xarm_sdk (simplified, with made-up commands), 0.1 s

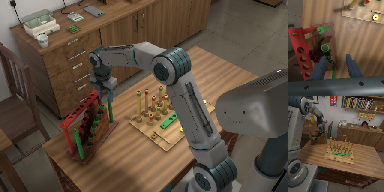R 625 -18 264, 0 0 -100, -97 -22 0, 44. Base. Camera -96 516 1119, 49 -53 -69, -74 -68 0
arm.set_servo_cartesian([625.4, -18.2, 264.3, -179.9, -0.2, -77.1])
arm.set_gripper_position(341)
base.move(0.0, 0.0, 0.0)

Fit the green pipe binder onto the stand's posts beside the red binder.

arm.set_servo_cartesian([590.4, -61.1, 256.2, -180.1, -0.9, -79.1])
